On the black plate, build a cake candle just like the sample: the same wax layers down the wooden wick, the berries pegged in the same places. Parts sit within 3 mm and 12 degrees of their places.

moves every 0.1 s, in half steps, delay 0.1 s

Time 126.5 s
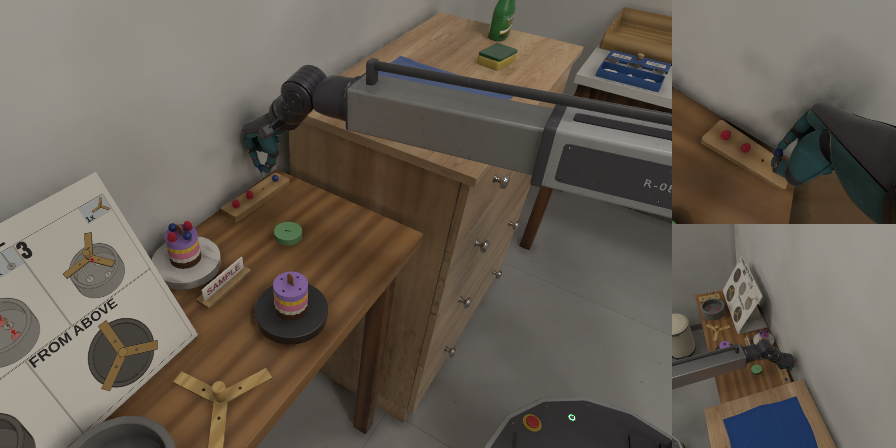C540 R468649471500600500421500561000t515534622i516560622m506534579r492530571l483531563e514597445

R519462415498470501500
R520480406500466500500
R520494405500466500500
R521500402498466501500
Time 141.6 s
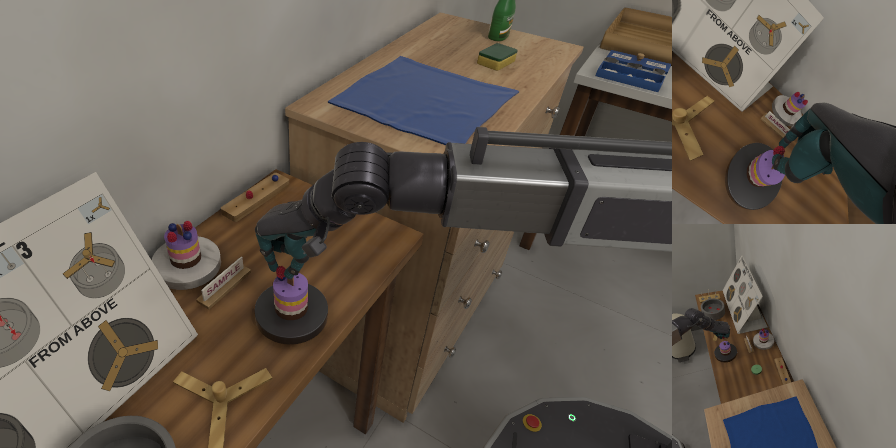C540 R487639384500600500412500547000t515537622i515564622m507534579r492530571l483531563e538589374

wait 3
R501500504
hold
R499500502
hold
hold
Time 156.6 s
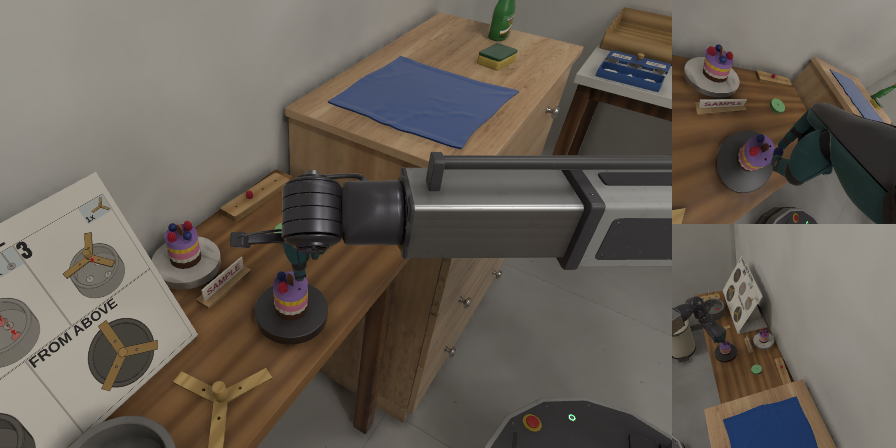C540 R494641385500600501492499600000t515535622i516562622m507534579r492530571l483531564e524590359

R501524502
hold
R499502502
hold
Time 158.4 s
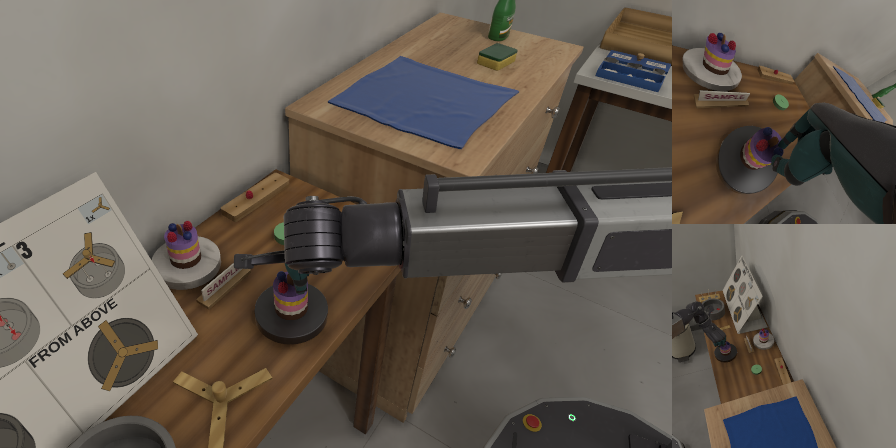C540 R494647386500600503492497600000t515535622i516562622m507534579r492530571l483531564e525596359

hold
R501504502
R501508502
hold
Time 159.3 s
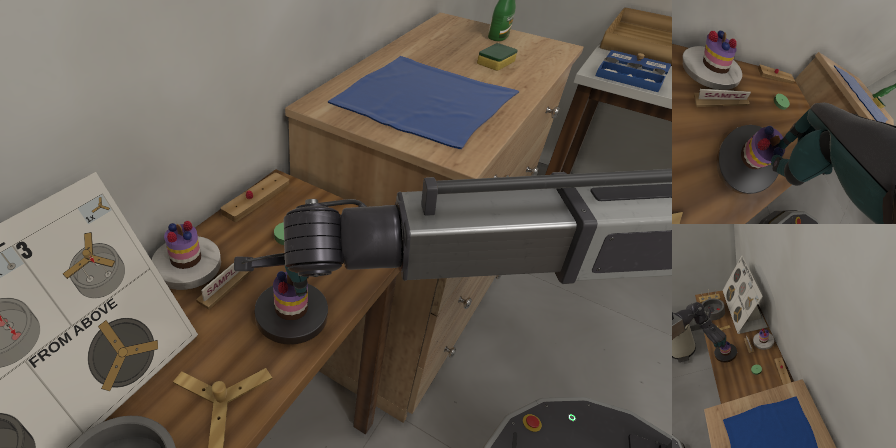C540 R494649386500600503492497600000t515535622i516562622m507534579r492530571l483531564e525597359

R501498502r500500499
R501498502t500499500i500501500r500500499
R501496502t500499500i500502500
Rt500496500i500504500
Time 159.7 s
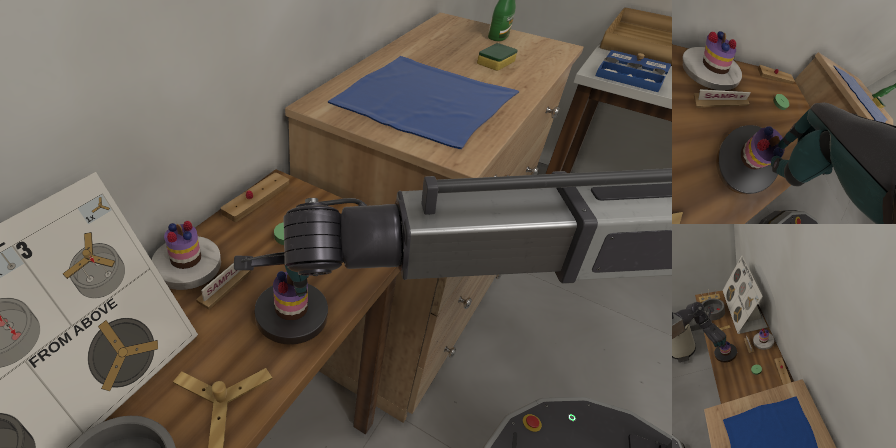C540 R494648386500600503492497600000t515534622i516563622m507534579r492530571l483531564e525597359

R499498502t500494500i500505500m500501503r500500502l500500502
Rt500494500i499505500m500501505r499501503
Rt500495500m500502506l500500502
Ri499501500m500501503r499501503l500501502
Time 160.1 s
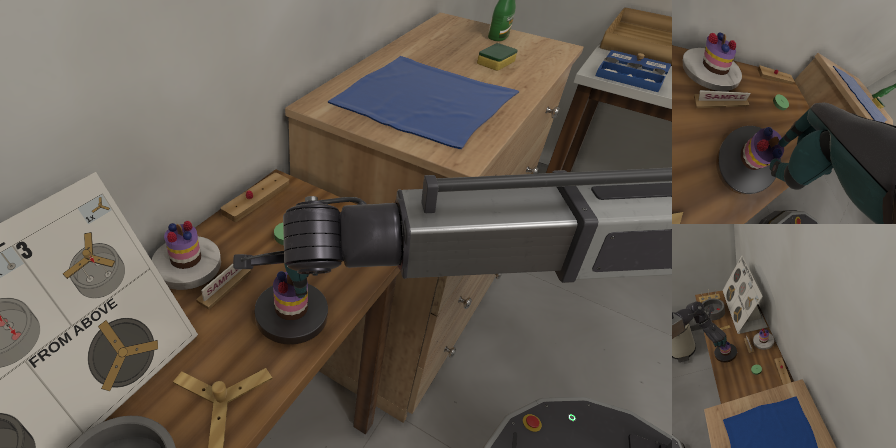C540 R494648386500600503492497600008t515528622i516568623m507535581r492530573l483531565e525597359

Rm500501503r500501503l500501502
R501496502l500501502
R499476504r500500502l500501504
R495456512500498500500i500501500
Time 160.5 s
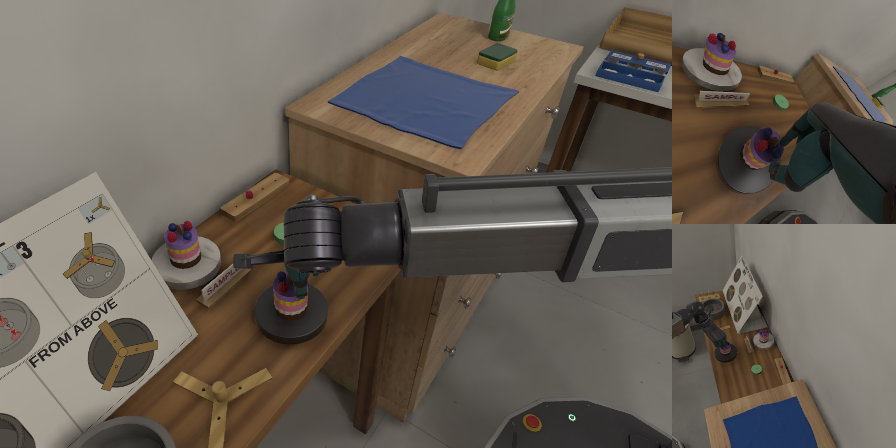C540 R494647386500600503492497600012t515526622i515569623m507536586r491531577l482532568e525596359

R483456542500490500500l500500502
R472470575500480500500l500500501
R467488593500476500500
R465504600498476501500
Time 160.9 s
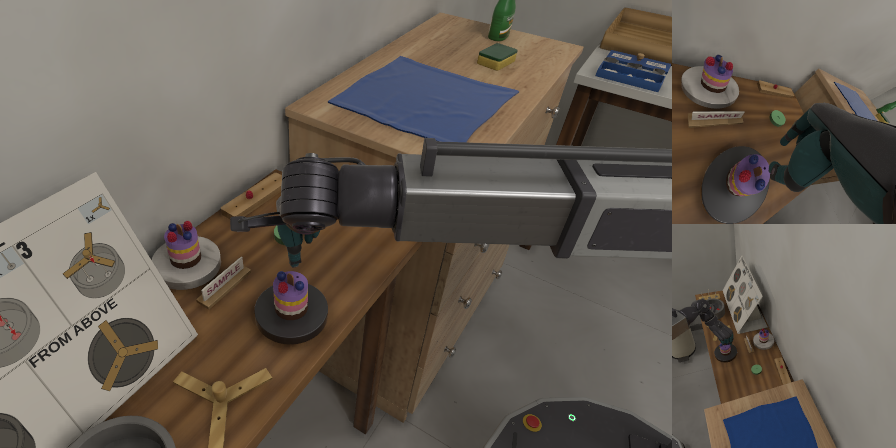C540 R489639397500600503481498598012t515525622i515570623m507536586r491531579l482532570e523589367

R463516601498474501500
R464522598500474500500
R465528600500474500500
R465532600501476502500
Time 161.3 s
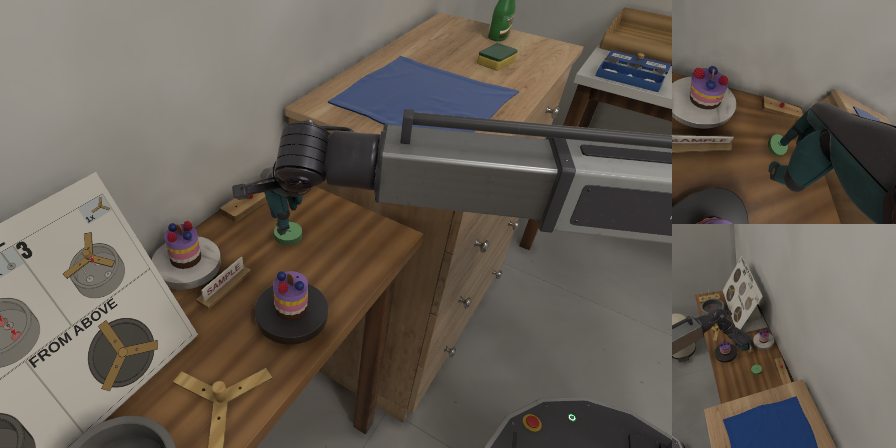C540 R481642418501600501463499593012t515525622i515570623m507536586r491531579l482532570e520591387

R464534598501476502500
R464534598499474502500
R464532596499474502500
R464532596500476500500
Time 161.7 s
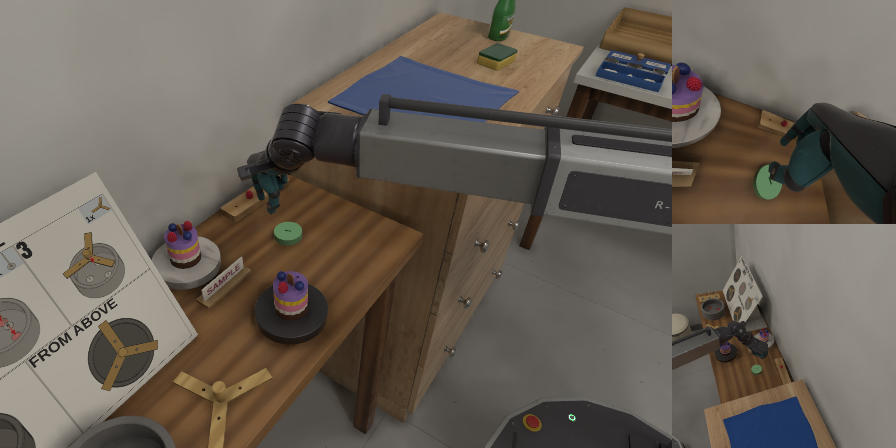C540 R473649440500600500446500584013t515525622i515570623m507536586r491531579l482532570e516597409

R465532594500476500500
R468530589499478502500
R475524572499482502500
R482518551501488502500
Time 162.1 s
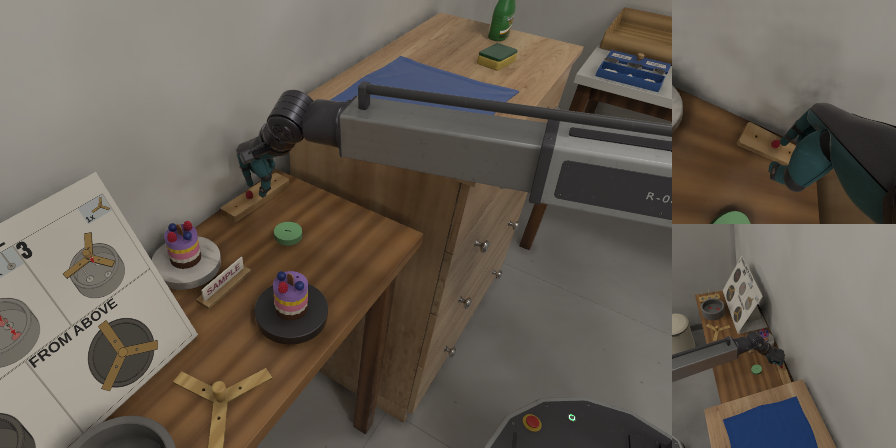C540 R466656459501600500432501573013t515525622i515570623m507536586r491531579l482532570e510603430

R491510526501494502500
hold
hold
hold
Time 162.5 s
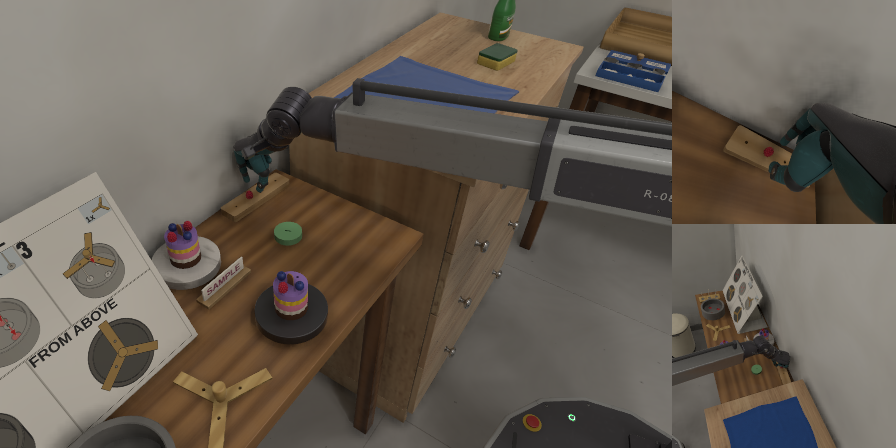C540 R464657464500600500429500570013t515525622i515570623m507536586r491531579l482532570e509605437

R501500502
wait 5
R500500500
hold
hold
R492510500
R484520501
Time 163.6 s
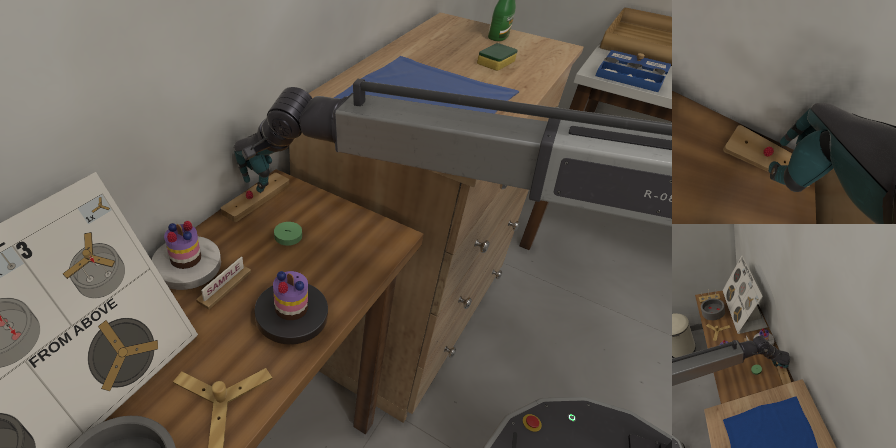C540 R464658464500600500429500571013t515525622i515570623m507536586r491531579l482532570e509605437

R488524501
R496524501
R500518500
R500514500
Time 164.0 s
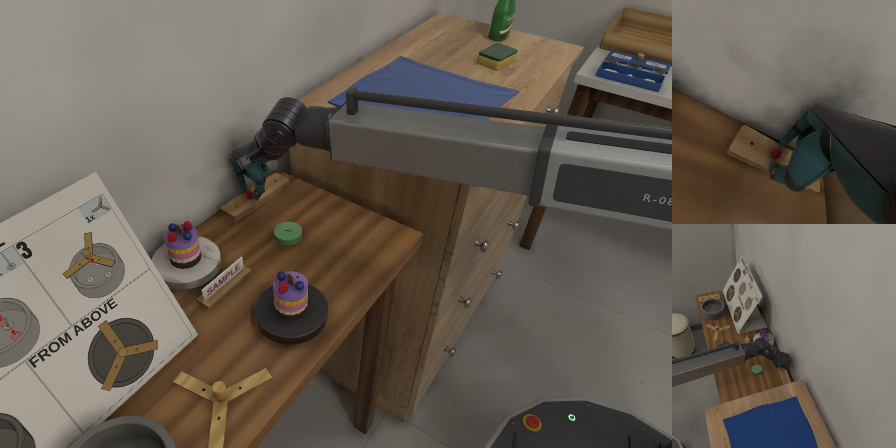C540 R462663464500600500429500571013t515525622i515570623m507536586r491531579l482532570e507609437

hold
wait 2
Rt500503500
Rt500507500i500496500
Rt500510500i501493499
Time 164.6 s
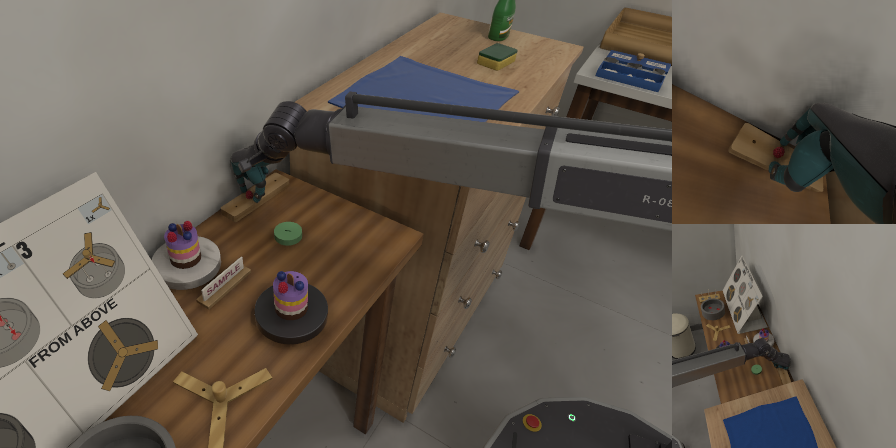C540 R462664464500600500429500571012t515526622i515570623m507536586r491531579l482532570e507611437

Rt500509500i501490499
Rt500504500i501492499
Rt500499500i500499500
Rt501503498i500503500m500499499r500500498l500500499
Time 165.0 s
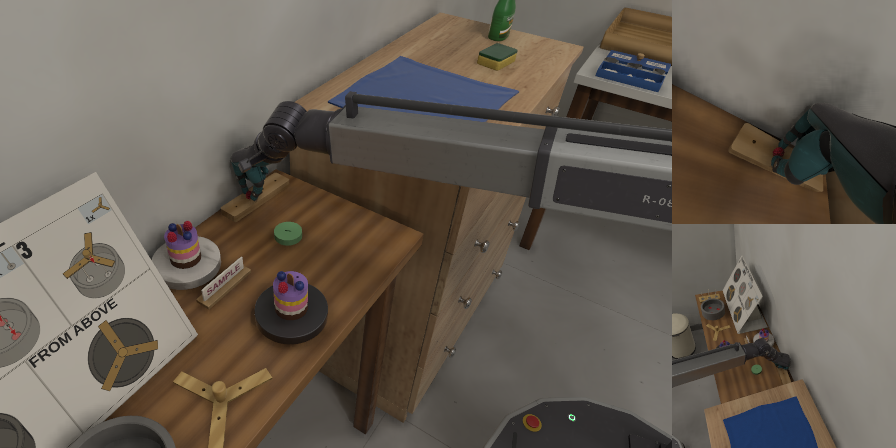C540 R462664464500600500429500571000t515534622i516562622m507536586r491531579l482532570e507611437

Rt501504498m500498496r500499496l501499497
Rt500507499i500497500l501499496
Rt500504500i500495500m500498496r500499496l501499496
Rm500499496r500499496
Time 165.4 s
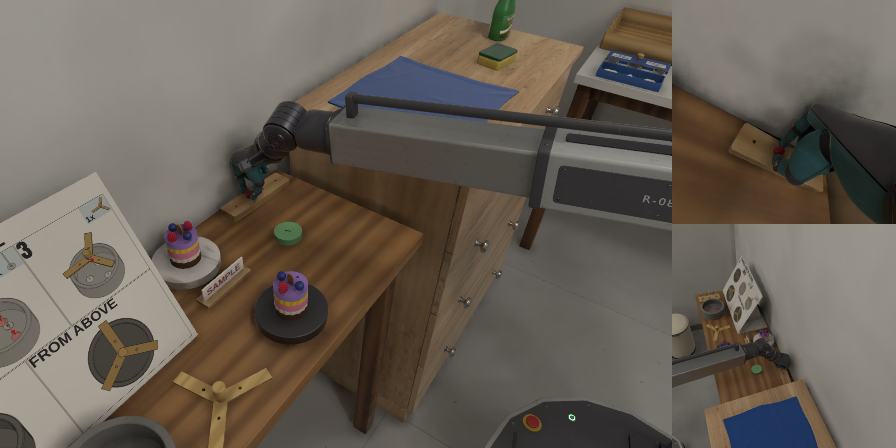C540 R462664464500600500429500571000t515537621i516565622m507535583r491530576l482531567e507611437

Ri501495499r500499496
Rt501505499
R501494502m500500499r500500497l501500500
R501484502
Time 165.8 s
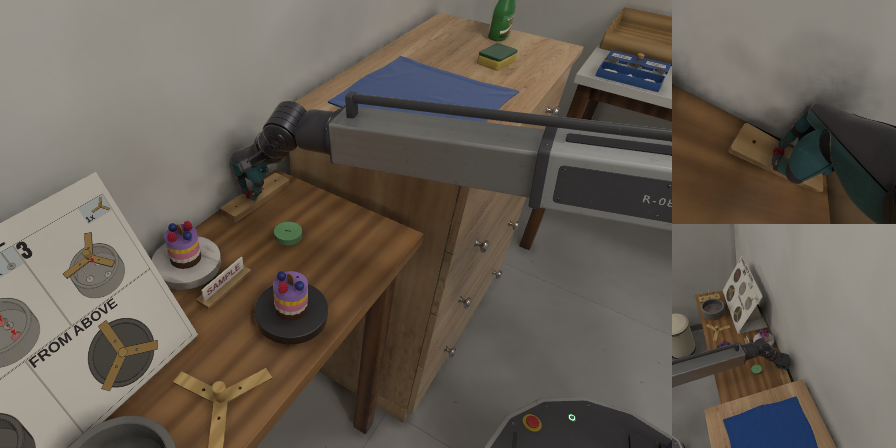C540 R462664464500600500429500571000t515536622i516563622m507534579r492529572l483531564e507611437

R500468500
R500450500
R501430496
R506412486499498498500
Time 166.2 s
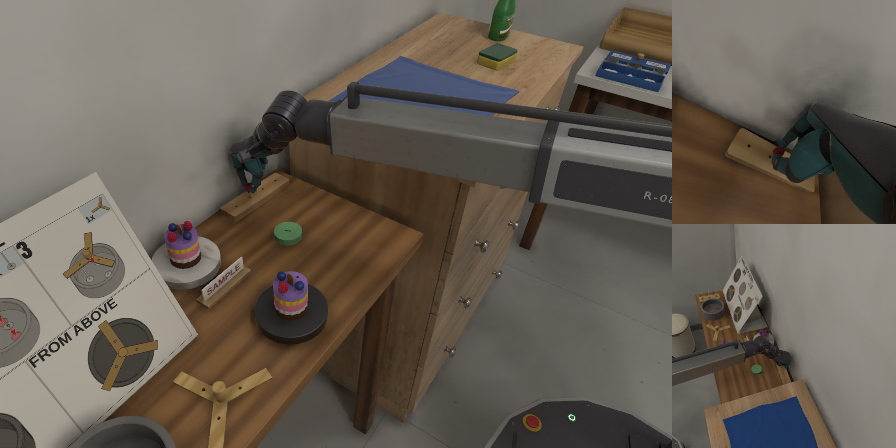C540 R462657464500600500429500571000t515537622i516564622m507534579r492530572l483531564e507605437

R516418462500496500500
R528442433500494500500
R537468412500492500500
R541486405500492500500
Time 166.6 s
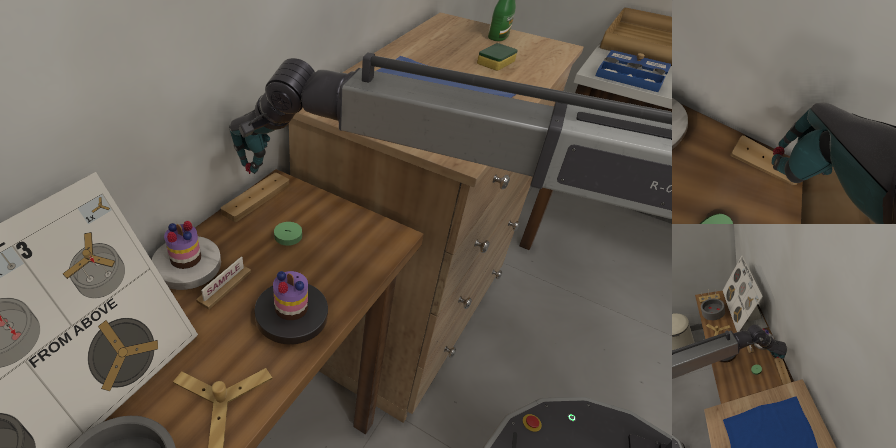C540 R465641455500600500427500569000t515537622i516564622m507534579r492530572l483531564e511591429

R542496402499492498500
R540500403499492498500
R540502403498492499500
R542502402498492499500
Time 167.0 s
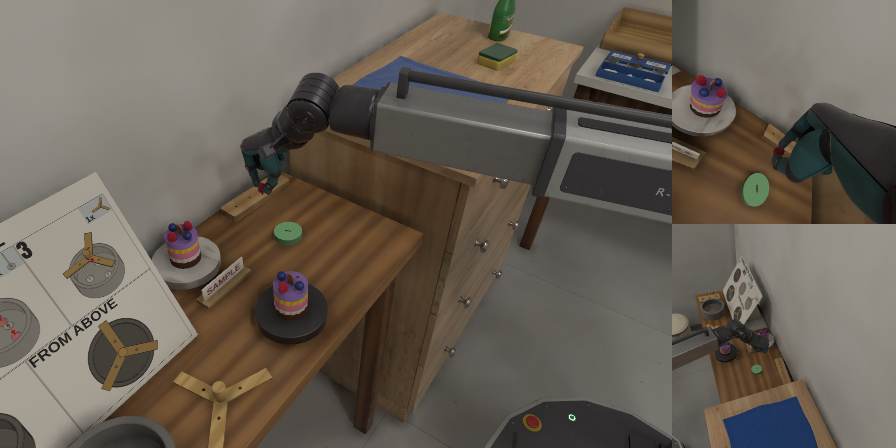C540 R475639434500600501423499564000t515537622i516564622m507534579r492530572l483531564e522589411

R542502402499490498500
R540502403499490498500
R540500403498492501500
R539500407498492501500
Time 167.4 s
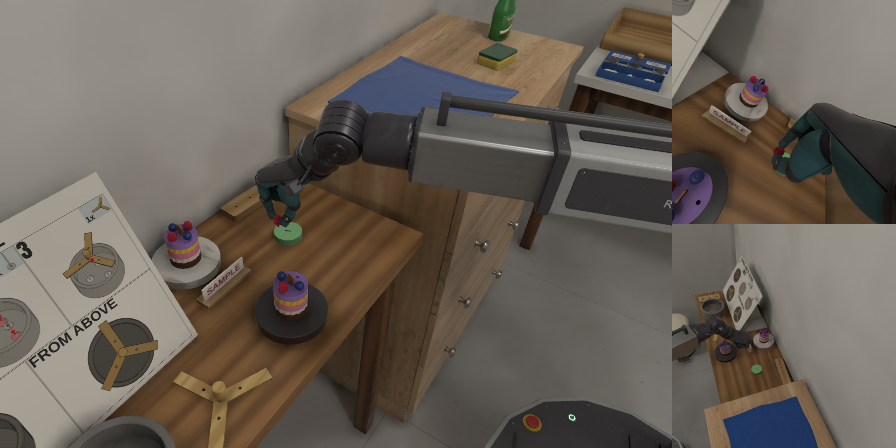C540 R484639412500600501419500559000t515537622i516564622m507534579r492530572l483531564e533589393

R535502419498494499500
R526502438498494499500
R515500464
R506500486
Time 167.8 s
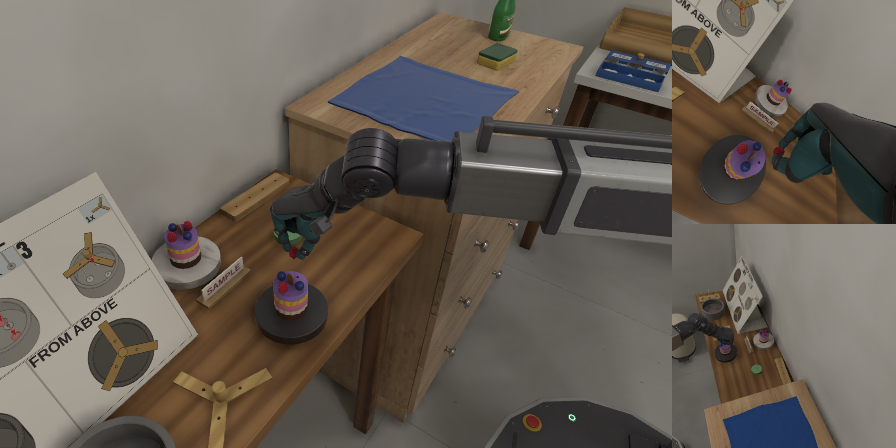C540 R492639394500600500416500555000t515537622i516564622m507534579r492530572l483531564e542589380

hold
hold
hold
hold
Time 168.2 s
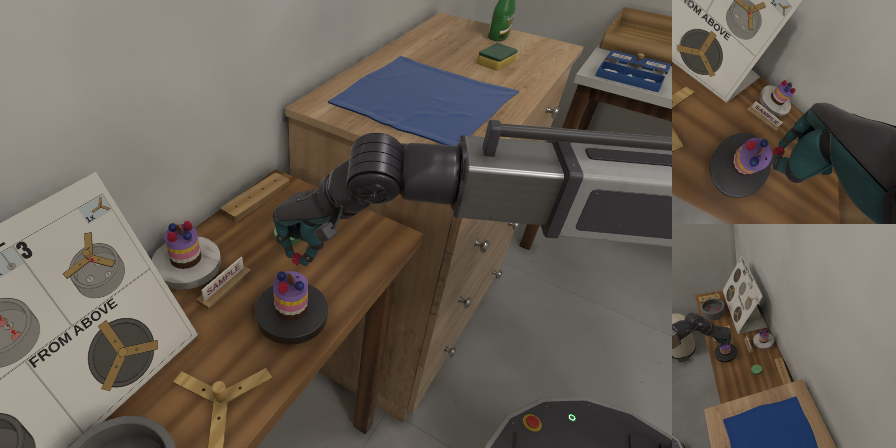C540 R493639392500600500416500554000t515537622i516564622m507534579r492530572l483531564e543589378

R499500504
hold
hold
R499500502
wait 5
R500516500
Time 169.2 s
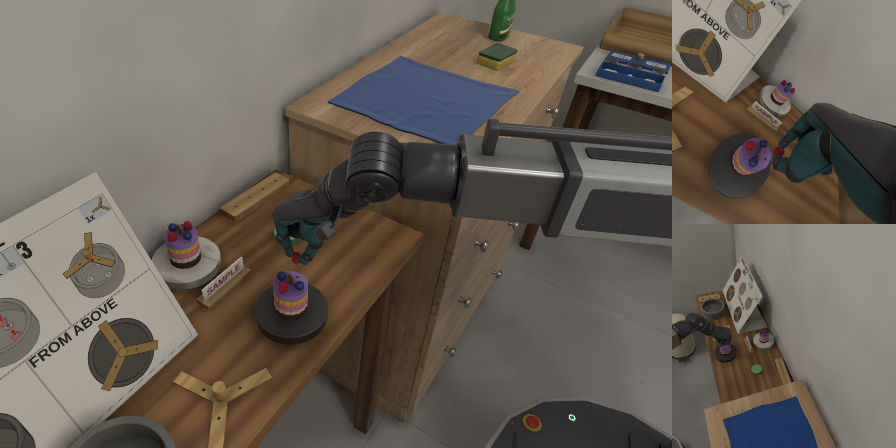C540 R493639392500600500416500554000t515537622i516564622m507534579r492530572l483531564e543589378

R502530499
R502530499
R501522502
R501512502
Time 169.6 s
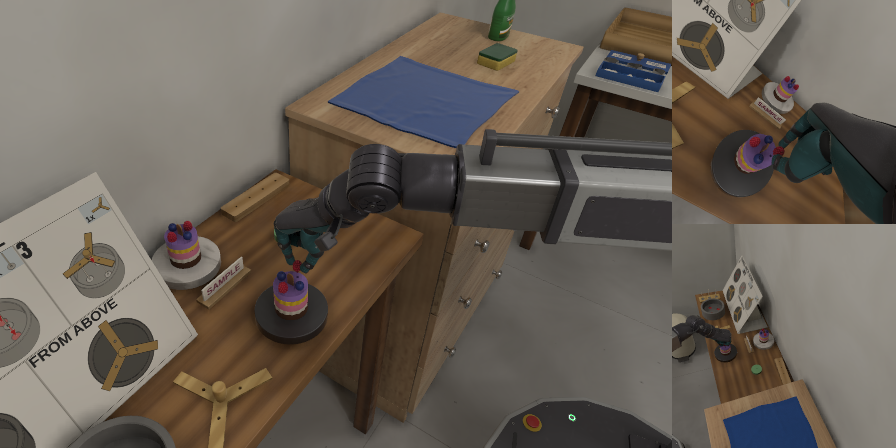C540 R493644392500600500416500554000t515537622i516564622m507534579r492530572l483531564e543593378

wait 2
R499500502
hold
R499502502
R499504504
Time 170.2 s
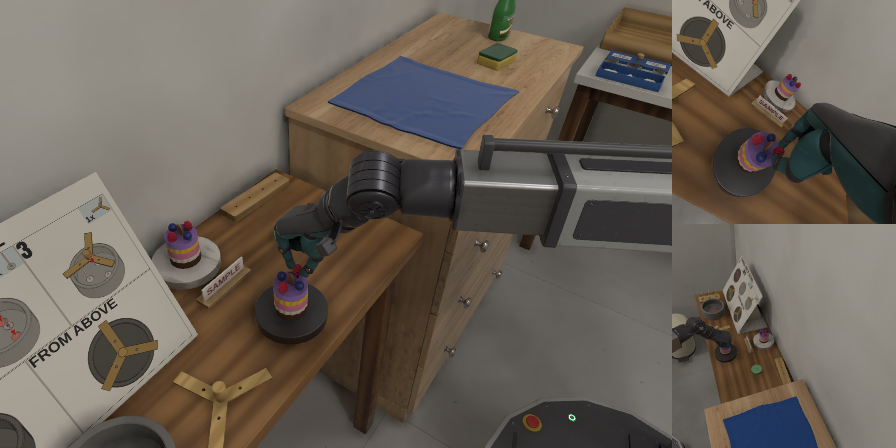C540 R493645392500600500416500554000t515537622i516564622m507534579r492530572l483531564e543594378

R497506505
R497506505
R499506502
R501506502
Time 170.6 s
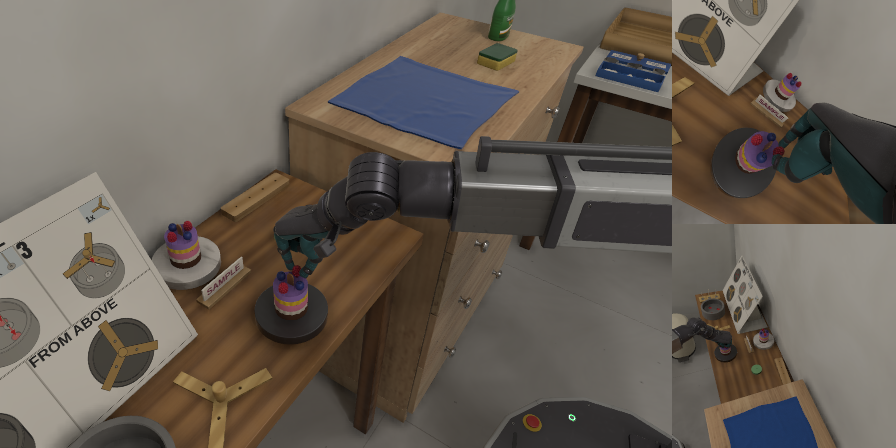C540 R493647392500600500416500554000t515537622i516564622m507534579r492530572l483531564e543595378

R501504502
R501502502
hold
hold
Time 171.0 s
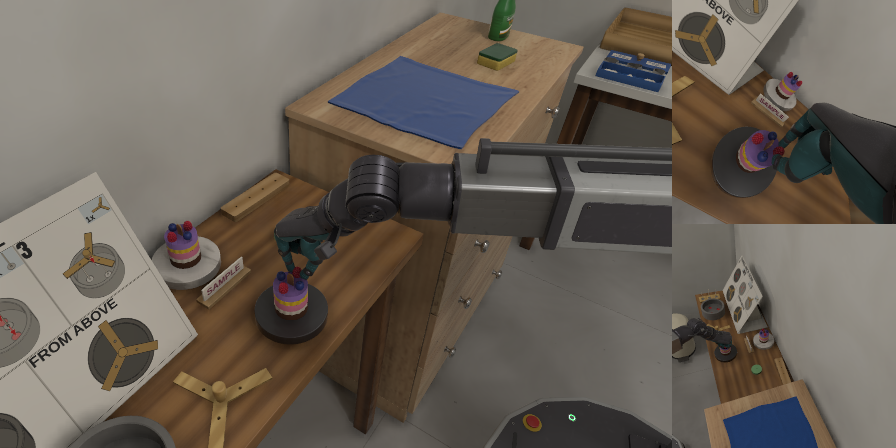C540 R493647392500600500416500554000t515537622i516564622m507534579r492530572l483531564e543596378

R498504501
R499508502
R501506502
hold
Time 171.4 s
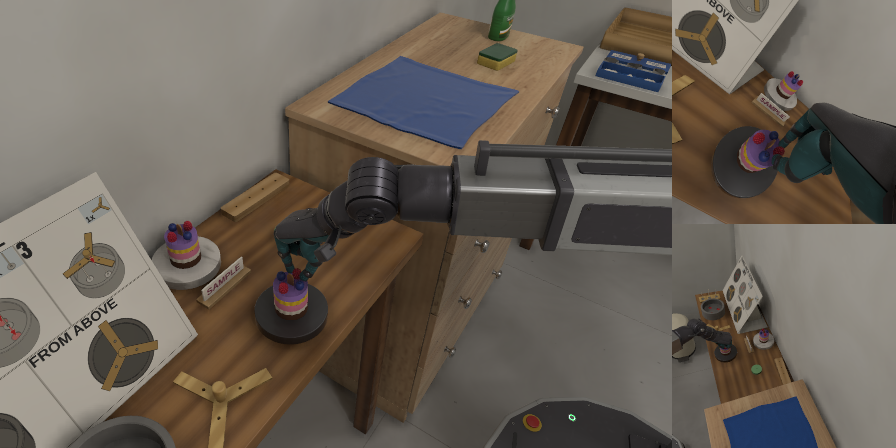C540 R493648392500600500416500554000t515537622i516564622m507534579r492530572l483531564e543596378

Ri500497499m500500499
hold
Rt501503499i500497500
Rt500501500i500499500m500500501r500500499
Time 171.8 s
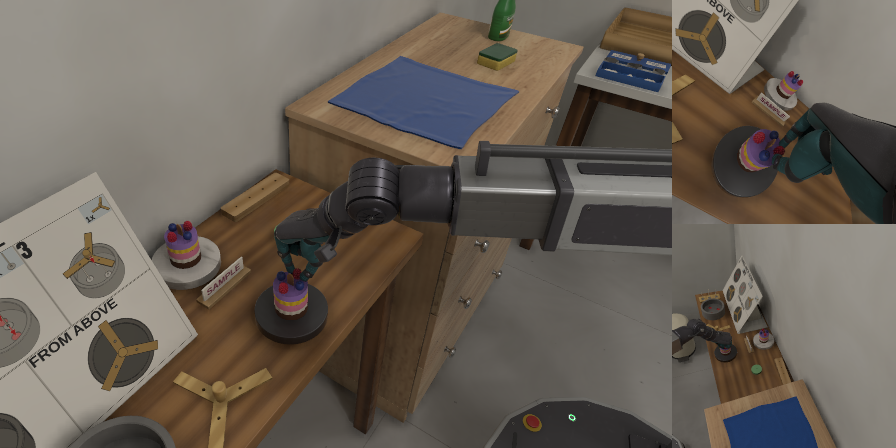C540 R493648392500600500416500554000t515537622i515564622m507534578r492530572l483531564e543596378

R499500502t500499500i501500500m500500501r500500499l499500500
R499498502r499500500l499500500
Rt500499500i500501500r499500500l501500500
R501498502t500499500r501500500l501500500
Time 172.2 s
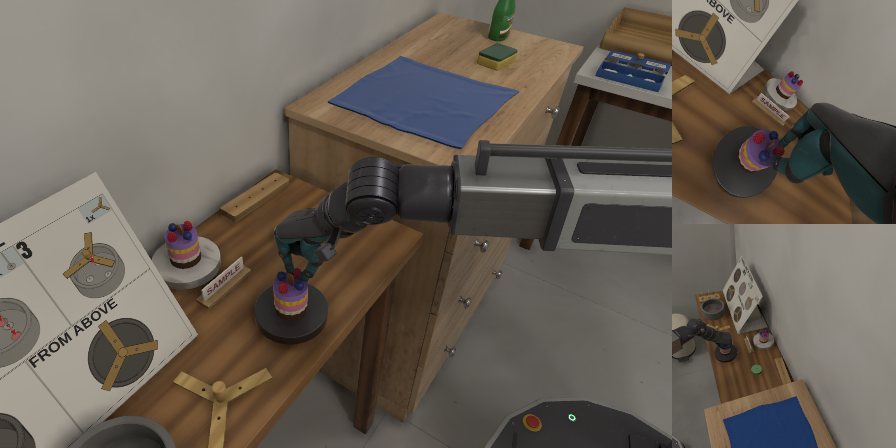C540 R493648392500600500416500554000t515536622i516565623m507534579r491530572l482531563e543596378

Rt500497500i500503500r501500500
R499498502t500493500i500506500m500501502r500500502l500501502
R499496502t500491500m500501505r499501503l500501505
Ri499504500m499502506l500501506
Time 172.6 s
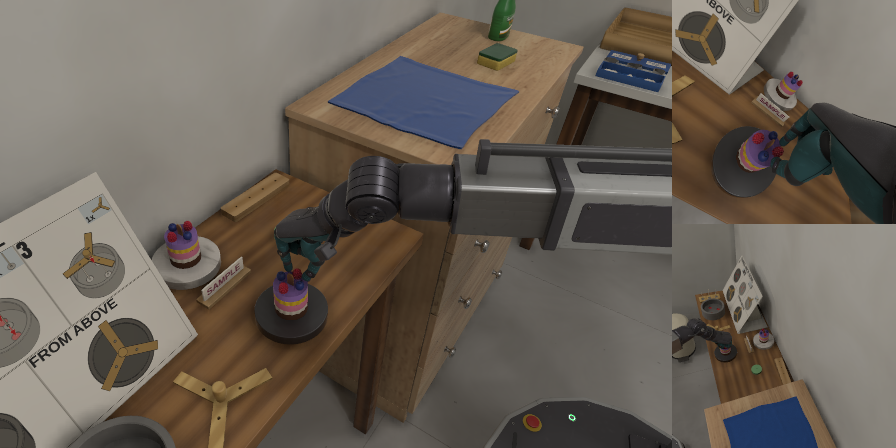C540 R493648392500600500416500554006t515531622i516569623m507534580r492530573l483531564e543596378

Rm499501503r500501503
Ri499500500m500501503r500501502
Ri500498500l500501502
R499498502r500500501l500501502
R499478502i500498500
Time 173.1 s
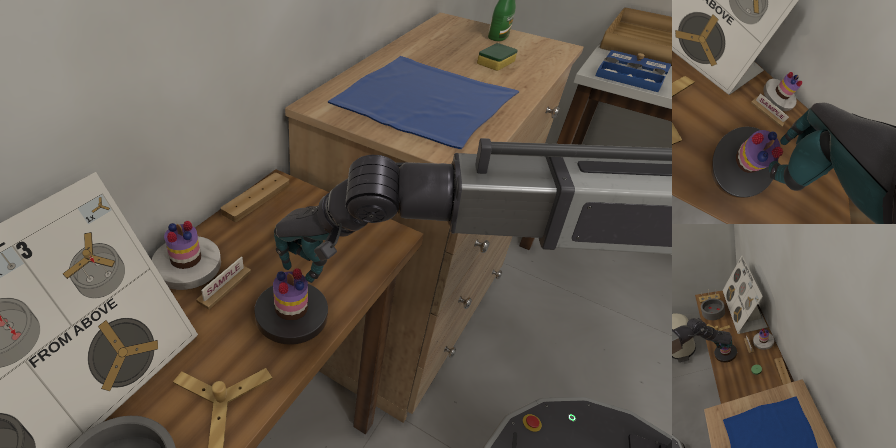C540 R493647392500600500416500554013t515526622i515571623m507536586r491532578l482532569e543596378

R501454502
R509434510
R520422519
R536426531
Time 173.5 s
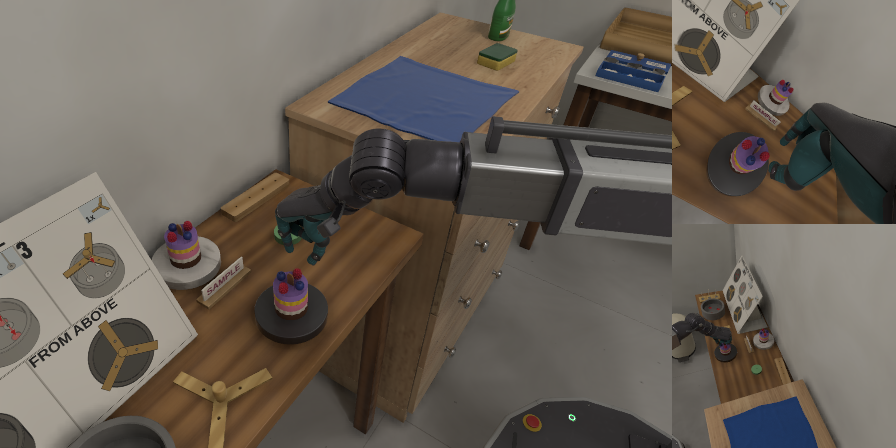C540 R494636393500600500416500554012t515526622i515570623m507536587r491531579l482532570e544588379

R545438539
R540454536
R529468527
R515484514
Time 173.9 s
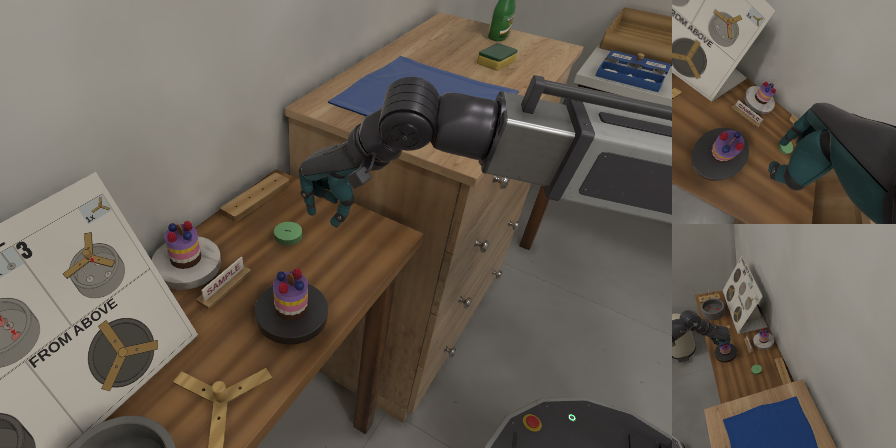C540 R503623400500600499416500554012t515526622i515570623m507536587r491531579l482532570e552577385

R504496505
hold
hold
hold
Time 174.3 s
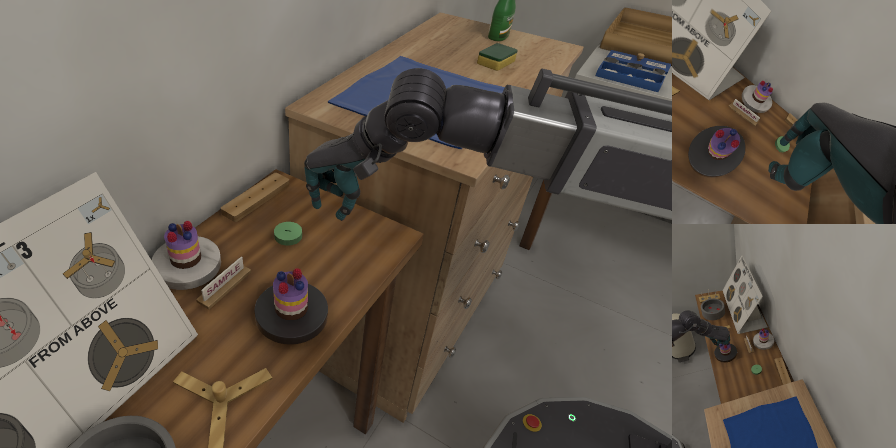C540 R504622401500600500416500554012t515526622i515570623m507536587r491531579l482532570e554575386

hold
hold
hold
hold
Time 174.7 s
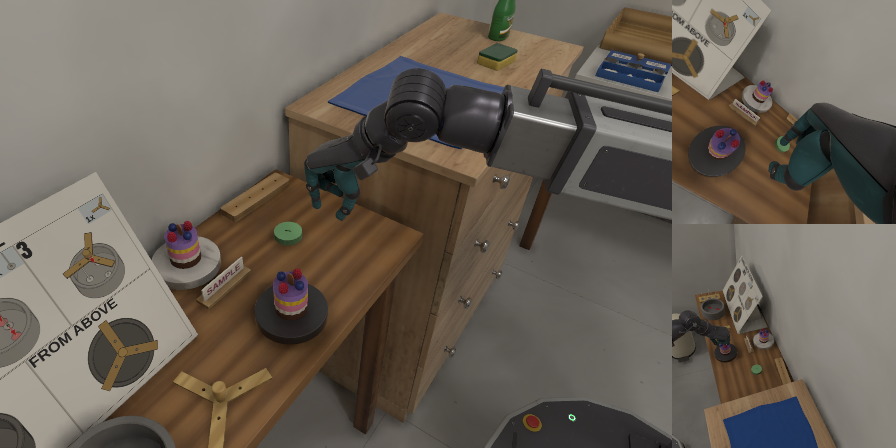C540 R504622401500600500416500554012t515526622i515570623m507536587r491531579l482532570e554575386

hold
hold
hold
hold
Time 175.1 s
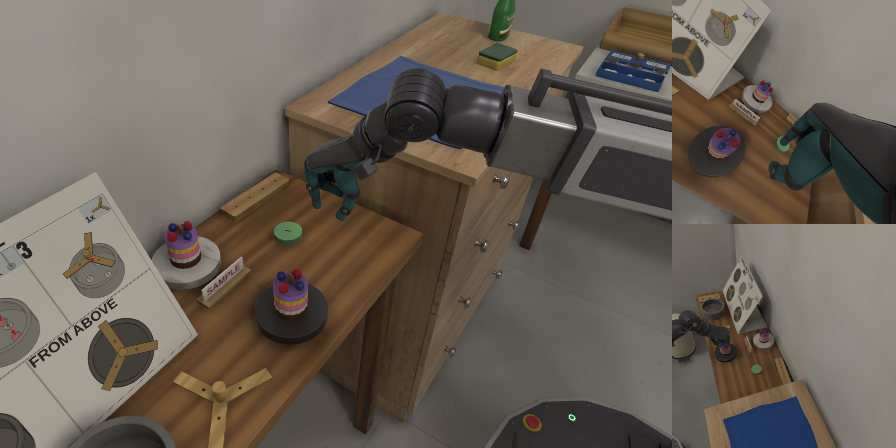C540 R504622401500600500416500554012t515526622i515570623m507536587r491531579l482532570e554575386

done
